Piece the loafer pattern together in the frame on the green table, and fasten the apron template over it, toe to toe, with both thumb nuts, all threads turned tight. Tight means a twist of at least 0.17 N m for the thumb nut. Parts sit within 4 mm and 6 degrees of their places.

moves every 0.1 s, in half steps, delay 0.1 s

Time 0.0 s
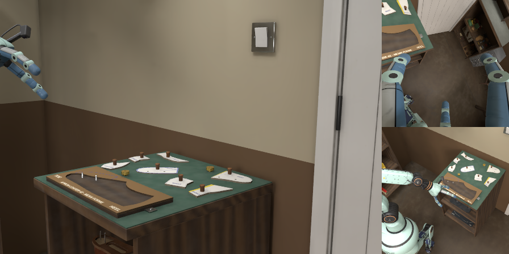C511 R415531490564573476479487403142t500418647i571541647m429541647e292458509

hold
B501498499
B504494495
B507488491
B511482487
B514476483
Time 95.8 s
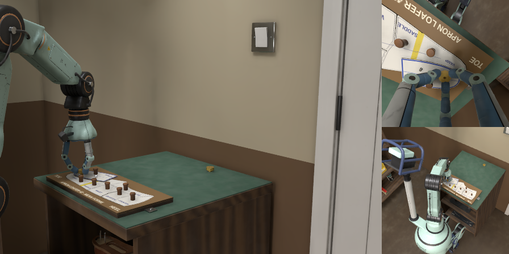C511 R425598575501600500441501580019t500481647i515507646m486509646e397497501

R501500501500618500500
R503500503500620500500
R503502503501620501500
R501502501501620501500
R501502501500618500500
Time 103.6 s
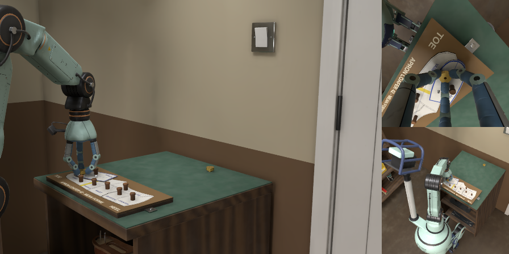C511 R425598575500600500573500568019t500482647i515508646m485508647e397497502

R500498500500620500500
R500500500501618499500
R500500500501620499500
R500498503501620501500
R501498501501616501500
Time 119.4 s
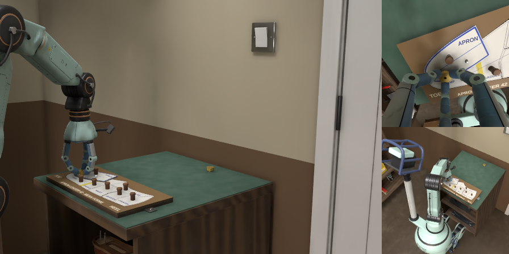C511 R425598575500600500488500401019t500482646i515508646m485508646e397497501

R500496500t500506497i492497496m507495496
R500492500500492500500t500502499i497499499m502498499
R500492503500450500500t500499500i501501500m499501500
R500490503499406499500t500497500i503501500m498502500
R500494500499386499500t500496500i503501500m498502500
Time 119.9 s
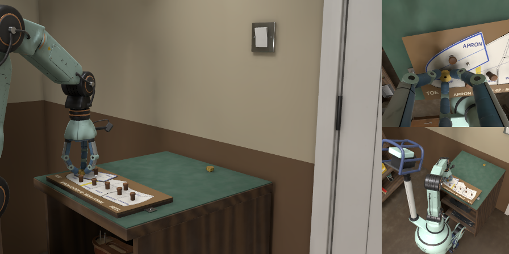C511 R425597575501600500525500403022t500481646i516509646m483509647e397497501

R500498500500382500500t500498500i503501500
R500500500500382500500t500499500m498501500
R500500500500382500500t500499501i502501500
R500500500499382501500i501501500m499501500
R500500500499382501500
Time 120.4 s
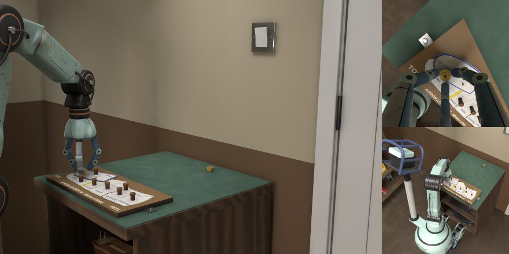C511 R425597575501600500595500470028t500478646i519511646m481511647e397497501

R500502500500384500500t500499500
R501500499500382500500
R500500500500380500500
R500500500500382500500
R500500500499382499500
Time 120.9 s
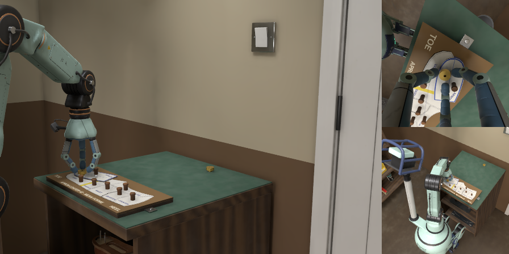C511 R425597575500600500569500573030t500477647i520511646m480511647e397497501

R500500500499382499500
R500500500500382500500
R500500500500384500500
R500500500500380500500
R500500500499382499500
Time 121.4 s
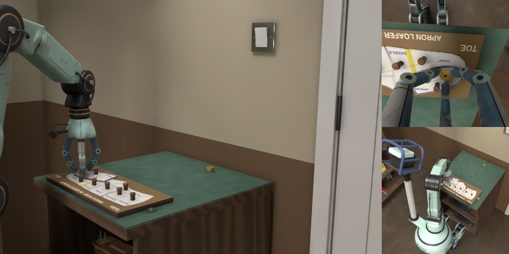C511 R425597575500600500455500589030t500477647i520511646m480511647e397497501

R500500500499380499500
R500500500500382500500
R500500500500382500500
R500500500500380500500
R500500500499380499500
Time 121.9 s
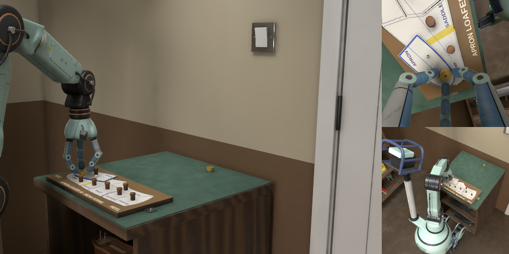C511 R425597575500600500400500510030t500477647i520511646m480511647e397497501

R500502500499380499500
R500506500500382500500
R500510500500390500500
R500506500500432500500
hold
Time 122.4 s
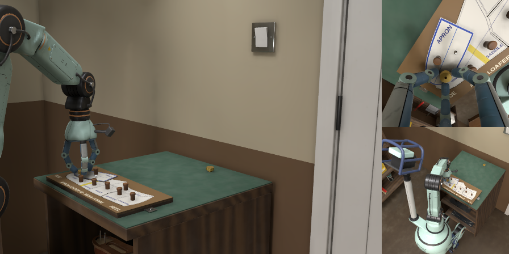C511 R425598575500600500443500418030t500477647i520511646m480511647e397497502

R500500500500498500500
hold
Rt500505500i496498500m504498500
hold
Rt500505500i496498500m504497500
Rt500505500i496498500m504497500
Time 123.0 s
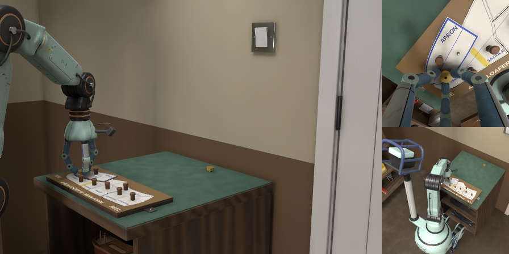C511 R425598575500600500446500416022t500481647i517510647m483510647e397497502

Rt500505500i501500500m500500499
Rt500503499i496498498m505498498
Rt500505496i491495495m509495495
Rt500508495i488493494m512493494
R500500500500508500500
R500500500500546500500
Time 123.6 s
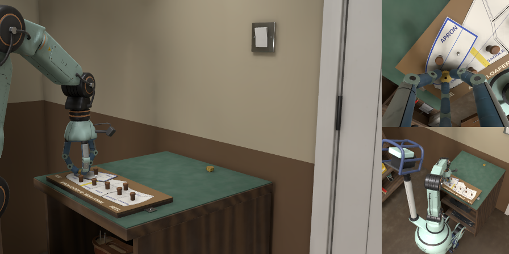C511 R425598575500600500445500416019t500483646i515509646m484509646e397497502

R500500500500588500500
R500500500500606500500i489495495
R500500500500610500500
R500500500500610500500
R500500500500610500500
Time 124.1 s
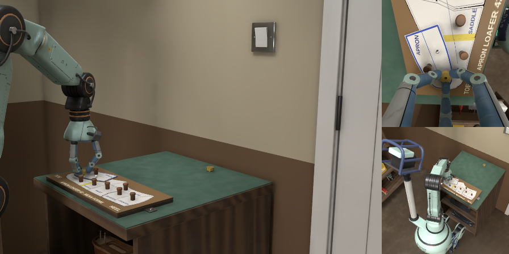C511 R425598575500600500401500486019t500483646i516508646m485509646e397497502

R500500500500612500500
R500500500500610500500
R499500501500612500500
R499500501500610500500i488496495m509492495
R500500500503610500500
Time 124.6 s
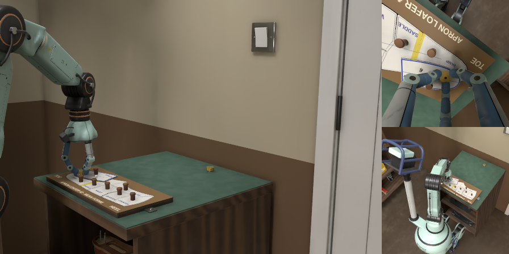C511 R425598575500600499439501579019t500483646i516508646m485509646e397497502

R500500500503610500500
R500500500500610500500
R501500501499610501500
R500500503500612500500
R500500500500614500500i487499495m506490495
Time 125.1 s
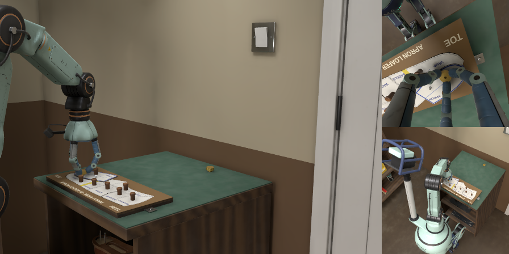C511 R425598575501600500538500593019t500482646i517506646m488511646e397497502

R499502501501612501500i486501495m504489496
R501500501501604501500t500509496i487503495m505487495
R503500500500566500500t500506498i491505498m503489497
R501500499t500507497m504488496
Rt500508497i489505497m505487496
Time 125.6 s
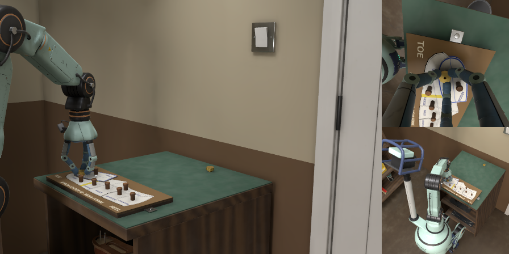C511 R425598575500600500593500536019t500482647i515509646m486511646e397497502

Rt500510496i489500496m505486495
R500500500t500508497i492498497m506493497
Rt500502499i498499499m501497499
Rt500499500i502500500m499501500
Rt500497500i503501500m496501500
Rt500496500i504502500m496501500
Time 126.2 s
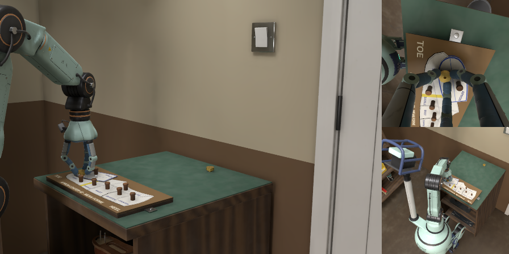C511 R425598575500600500593500536022t500480647i515510646m486513646e397497502

hold
Rm498500500
Ri502500500m498499500
R500500500500494500500m498499500
R499504499500462500500m498499500
R499506499500432500500
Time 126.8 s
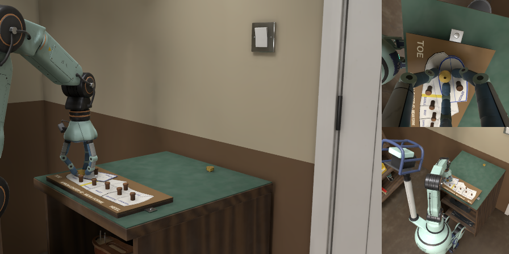C511 R425598575500600500593500538029t500477647i519512646m482512646e397497502

R499504499500450500500
R500502500500482500500
hold
hold
Rt500506499i497498500m504497500
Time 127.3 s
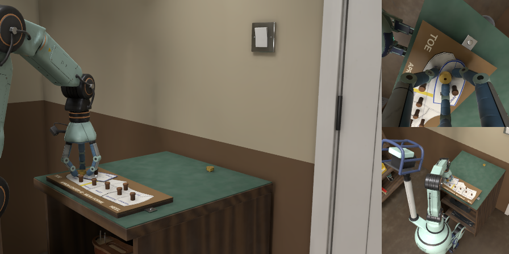C511 R425599575500600500575500566030t500477647i520512646m480512646e397497502

hold
Rt500505500i497498500
Rt500499500i496498500m504497500
Ri496498500m500499500
Rt500502499i499499499m501499499
Rt500512495i488493493m513493492
Rt500520491i479488486m523487486
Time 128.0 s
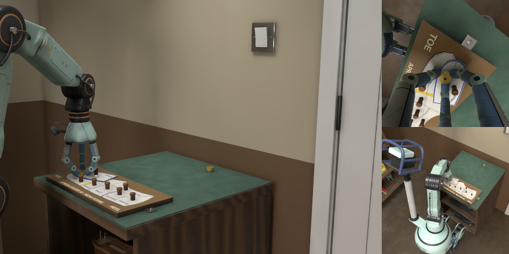C511 R425599575500600500575500566022t500480646i516509647m483509647e397497502

Rt500519491i478487486m523487486
R500500500500504500500
R500500500500506500500
R500498500500510500500i478488486m521486486
R500498500500512500500
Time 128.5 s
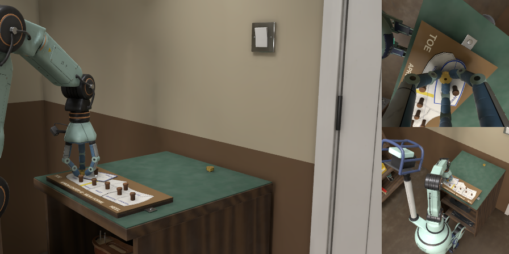C511 R425599575500600500576500564018t500484646i515508645m486509646e398497502

R500500500500512500500t500519490i476488485m522485485
R500500500500512500500t500521488i473487482m525483482
R500500500500514500500t500524486i470486479m527481479
R499498501501516499500t500525485i469486478m528480478
R499498501501516499500m527480478
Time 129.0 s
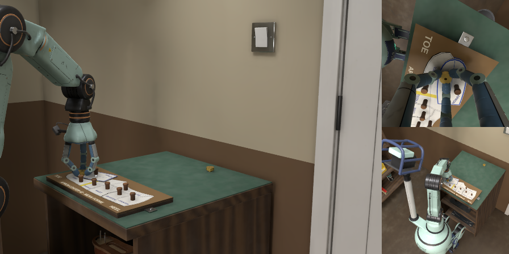C511 R425599575500600500583500555018t500484646i516507645m487510645e398497502

R499500501500516500500i468487478m527479478
R500500500500516500500
R500498500500516500500i468488478m526477478
hold
R500500500500504500500i467490478m525475477
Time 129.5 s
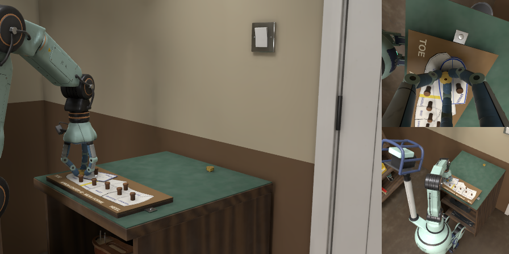C511 R425599575501600500591500542017t500484646i516506645m488512645e397497502

hold
R500498500i467491478
R500498500500502500500t501524485i466492478m524474478
R500498500500510500500
R500498500500518500500
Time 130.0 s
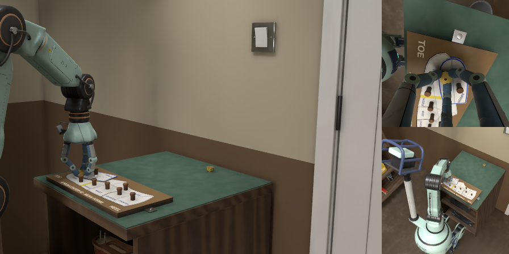C511 R425599575501600500592500540017t500484645i516506645m488512646e398497502

R500498500500522500500t501524485i466493478m524473477
R500498500501524501500
R500500500501524501500
R501498499500524500500t501524486i466493478m524472477
R500498500500524500500t501525485i469489479m523471477
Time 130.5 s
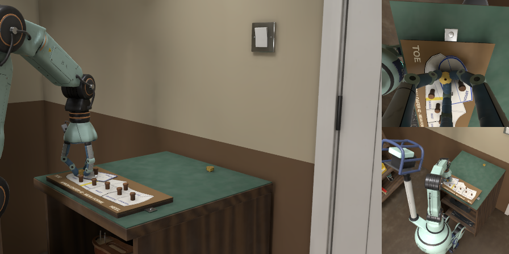C511 R425599575500600500598500521017t500484645i512511645m488512646e397497502

R500500500500524500500
R500500500500524500500t501525485i472486480
R500498500500524500500t501525485i471485479m527479477
R500498500500524500500t501525485i472484479m529482477
R500500500501524499500
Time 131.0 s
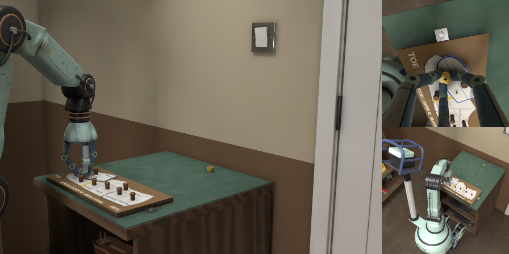C511 R425599575500600500600500497017t500484645i512512645m484505646e398497502

R500500500501524499500t501525485i472484479m529482477
R500498500500522500500
R500498500500516500500
Rt501525485m528482478
hold
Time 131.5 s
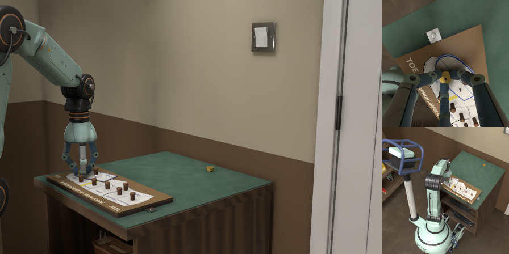C511 R425599575501600500598499483017t500484645i514510645m485507646e397497502

hold
hold
Rt500519490i477488486m522485485
Rt500507497i491496496m508495496
R501496501t500499500i501500500m499500500
R501494501t500497500i502502500m497501500
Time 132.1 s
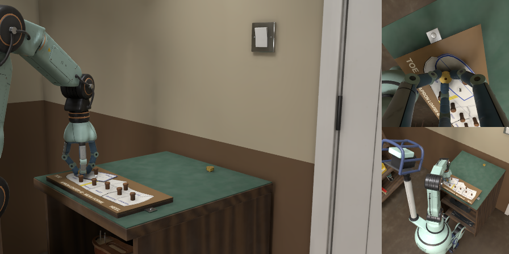C511 R425599575501600500598499483019t500483646i515510646m485508646e397497502

Rt500496500i503502500m497502500
hold
hold
Rt500498500i502500500m498502500
R499500499t500499500m499501500
R499498499m499501500
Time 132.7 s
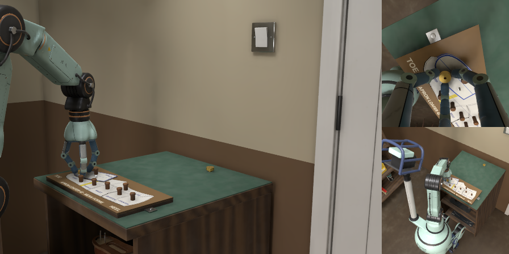C511 R425598575501600500598499482028t500478646i518512646m480510646e397497502

R500494500500494500500
R500492500500466500500t500499500i501499500m500501500
R500494500500436500500
R500496500500422500500
R500500500499420501500
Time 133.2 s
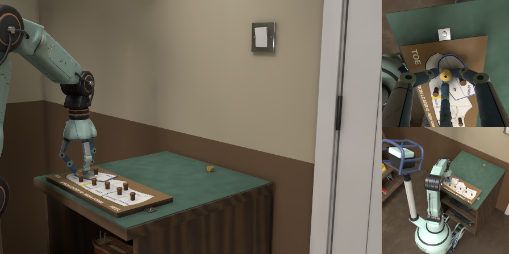C511 R425597575501600500599499514030t500477646i520511646m480511646e397497501

R500510500499420499500
R500516500500426500500
R500512500500454500500
R500504500500486500500
hold
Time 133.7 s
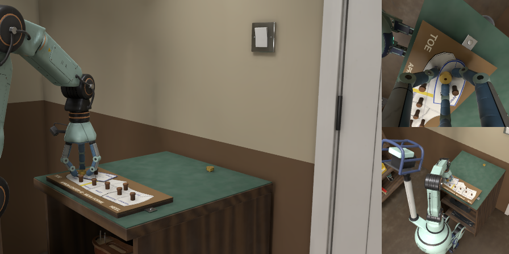C511 R425599575501600500575499567030t500477646i520511646m480511646e397497502

hold
Rt500504500i496498500m504498500
hold
Rt500504500
Rt500504500i496498500m504498500
Rt500504500i500501500m499500500
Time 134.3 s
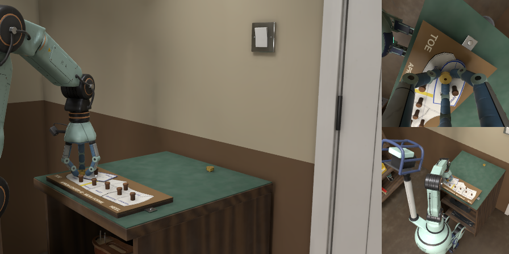C511 R425599575500600500575500567022t500482647i516509647m483510647e397497502

Rt500503499i495497498m505497498
Rt500513494i483490490m518490490
Rt500521487i472484480m529483480
Rt500524485i470483477m531482476
Rm529482477
hold
R500498500500508500500t500522487i470484478
R500498500500514500500
R500498500500518500500
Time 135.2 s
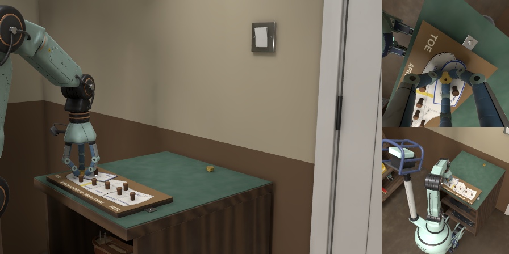C511 R425599575500600500576500565017t500484645i515508645m486510646e397497502

R500498500500518500500
R500498500500518500500i468486478m527480478
R500498500500518500500
R500498500500518500500
R500498500500518500500i468489478m526477478
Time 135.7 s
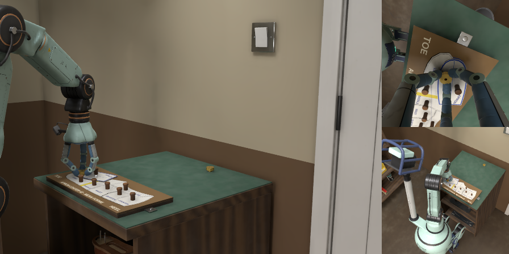C511 R425599575500600500586500552017t500484645i516506645m487512646e397497502

hold
R500498500500504500500
Ri467491478m525475477
hold
hold
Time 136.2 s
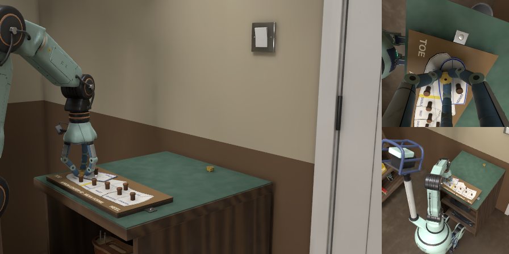C511 R425599575500600500589500545017t500484645i516505645m487511646e397497502

Ri466492478m525475478
hold
hold
Ri466493478m526477477
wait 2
R500496500500508500500
R500496500500514500500i465494477m527478477
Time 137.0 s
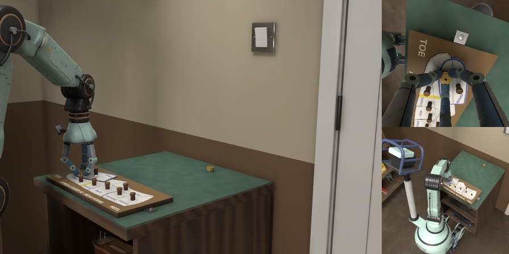C511 R425599575500600500589500545017t500484645i516506645m485508646e397497502

R500498500500516500500
R500498500500518500500
R501498499500518500500
R500498500500518500500t501522486i469488478
R500498500500518500500
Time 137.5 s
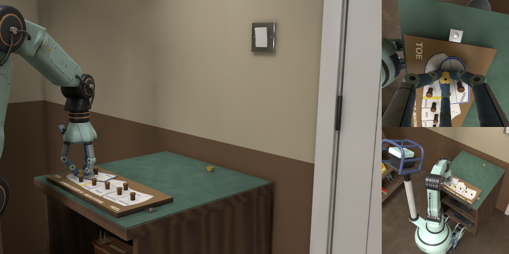C511 R425599575500600500595500532017t500484645i513510645m486509646e397497502

R500498500500516500500
hold
hold
R500498500500510500500
R500498500500516500500
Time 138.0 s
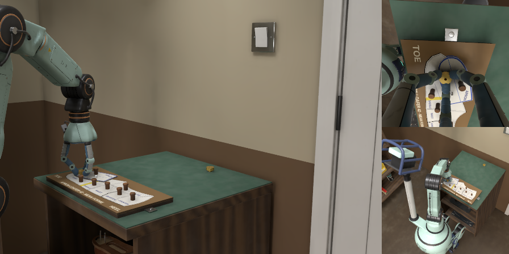C511 R425599575501600500597500523017t500484645i514509645m486510646e398497502

R500498500500518500500
R500498500500518500500
R500498500500516500500t501522487m525475477
R500498500500516500500
R500498500500518500500
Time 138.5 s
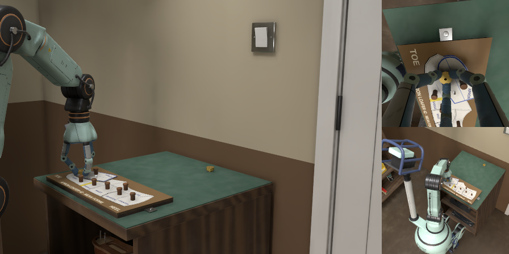C511 R425599575501600500600499510017t500484645i515508645m487511646e398497502

R500498500500518500500i467491478m523474477
R500498500500518500500
R500498500500518500500
R500498500500518500500t501523487i466492478m523472477
R500498497500516500500
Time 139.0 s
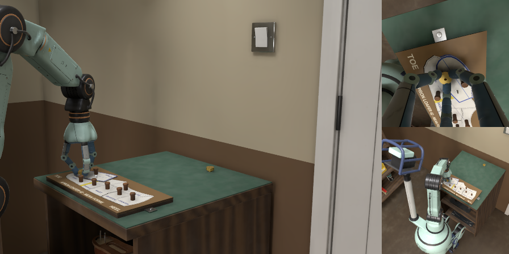C511 R425599576501600500600499493017t500484645i514506645m487512646e398497502

R498498496500510500500i468494479m523471476
hold
hold
R498498496500510500500t501523486i468496479m523469476
R498498496500516500500
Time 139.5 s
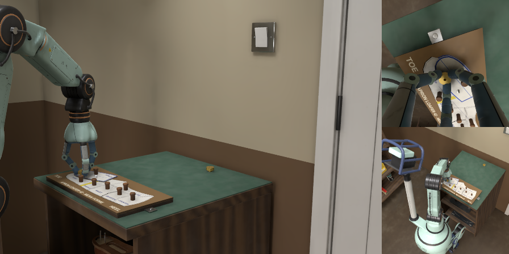C511 R425599576501600500599499488017t500484645i514506645m487512646e398497502

R498498496500518500500
R498498496500520500500
R498498496500520500500t501523486i467498480m522468475
R498498496500520500500
R498498496500520500500t501523486m521466475
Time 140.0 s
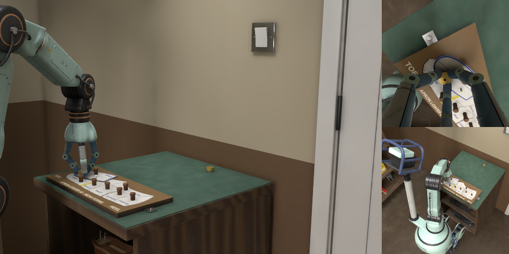C511 R425599576501600500596499473017t500484645i514506645m487512646e398497502

R497498497500520500500t501524486i475489482
R496500499499520501500t501524486i480487485m519467476
R496500499500520503500
Rt501524485i480487485m519466475
R496500499499508501500
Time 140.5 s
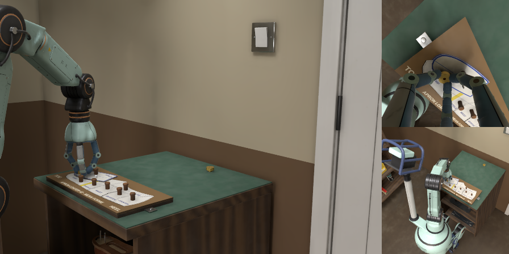C511 R425599575501600501591499459017t500482646i508512644m489512645e397497502

Rt501526484i477485483m523474477
Rt500521488i477478481m521506491
Rt500516492i483483487m516501493
R501502496t500505497i494494496m505501498
Rt500499500i501500500m498499500
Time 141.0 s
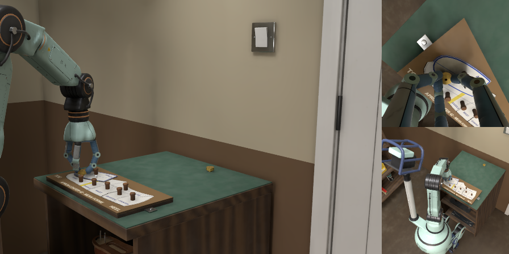C511 R425599576501600500590499457015t500485644i507517645m491489637e397497502

Rt500497500i503502500m497501500
Rt500496500i504503500m496502500
Rt500495501i510502501m491511505
Rt500494501i513502501m490515507
Rt500495502i514502502m490515508
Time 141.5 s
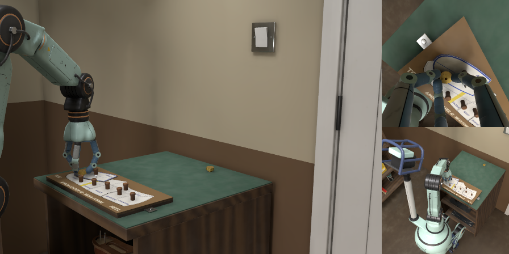C511 R425599575501600500590499456021t500480645i510516645m486492638e397497502

Ri516502502m495513505
Rt500498501i516501503m498510503
R503500500i513499502
R501488499i503498501
R499478499i496498500
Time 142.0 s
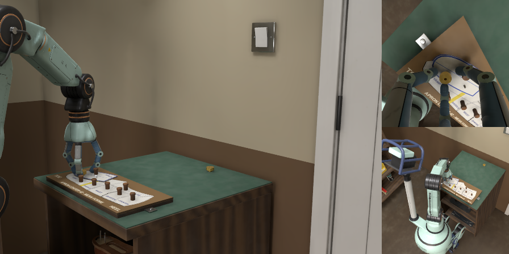C511 R425599575501600500590499456039t500475647i529515647m478511646e397497502

R499476499i493499500m500501500
R500478500i494499500
R500486500
hold
hold
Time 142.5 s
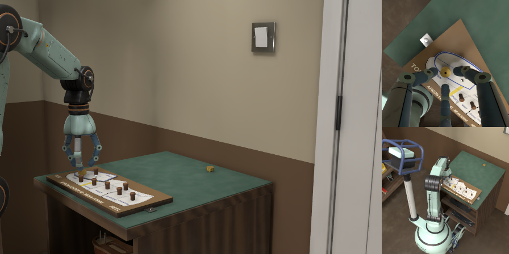C511 R425594575501600500590499456036t500474647i523513647m478513647e397496499

hold
hold
hold
R500502500
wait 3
Rt500503499i496498499m503498499
Rt500509497i489494496m511494496
Rt500504499i495498499m504498499
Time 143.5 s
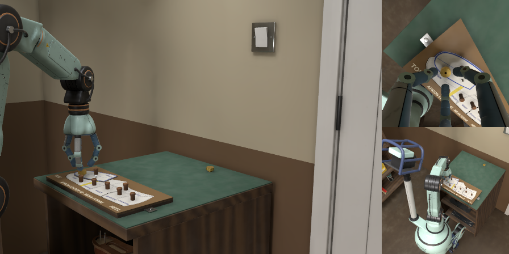C511 R425594575501600500590499456034t500475647i522512647m478512646e397496500

Rt500508497i489494495m511494495
R500504500500480500500t500496502i504503502m496502502
R500508500500446500500
R500510500500422500500t500495502i507504503
R500512500500412500500
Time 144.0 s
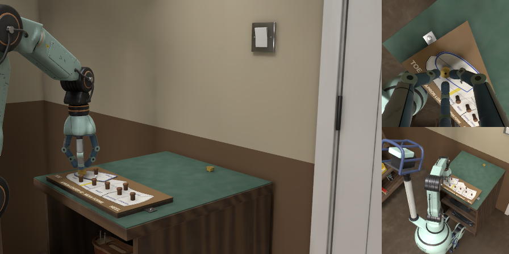C511 R425595575501600500596499473024t500479646i516510645m483510645e397496500

R500514500500410500500
R500512500500412500500
R500512500500422500500
R500512500500436500500
R500510500500458500500
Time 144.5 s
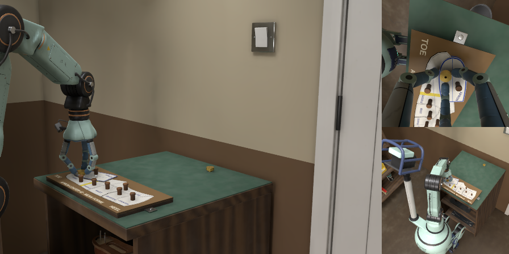C511 R425598575500600500583499556029t500477646i519511646m481511646e397497501

R500504500500482500500
hold
R500500500
hold
Rt500505500i496498500m504498500
hold
Rt500505500i496497500m504498500
